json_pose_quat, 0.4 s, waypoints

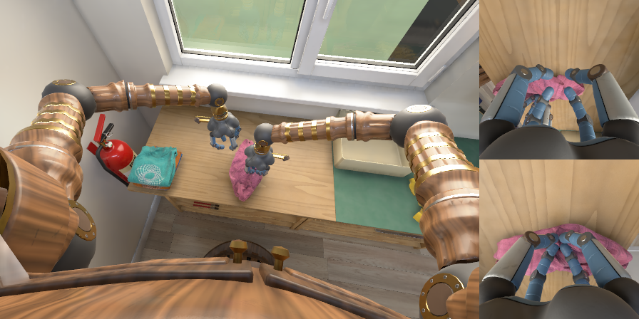R 543 3 870, 0 5 -100, -70 71 4, 11, tips 0 -15 179, 15 0 180, 0 16 179, -14 0 180. L 623 150 939, -5 -11 -99, 71 70 -11, 40, tips 0 30 179, 30 0 179, 0 -29 179, -29 0 179. Base. Camera 102 11 1780, 46 7 -88, 15 -99 0
{"right": {"position": [0.543, 0.003, 0.870], "rotation": [0.009, -0.380, 0.925, 0.024], "gripper": 0.011, "thumb": [0.000, -0.015, 0.179], "index": [0.015, 0.000, 0.180], "middle": [0.000, 0.016, 0.179], "ring": [-0.014, 0.000, 0.180]}, "left": {"position": [0.623, 0.150, 0.939], "rotation": [0.004, -0.385, -0.921, 0.059], "gripper": 0.040, "thumb": [0.000, 0.030, 0.179], "index": [0.030, 0.000, 0.179], "middle": [0.000, -0.029, 0.179], "ring": [-0.029, 0.000, 0.179]}, "base": [0.000, 0.000, 0.000]}

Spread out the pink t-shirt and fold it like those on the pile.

{"right": {"position": [0.542, 0.005, 0.870], "gripper": 0.000, "thumb": [0.000, -0.005, 0.178], "index": [0.004, 0.000, 0.181], "middle": [0.000, 0.008, 0.179], "ring": [-0.011, 0.000, 0.179]}, "left": {"thumb": [0.000, 0.029, 0.179], "middle": [0.000, -0.030, 0.179], "ring": [-0.030, 0.000, 0.179]}}
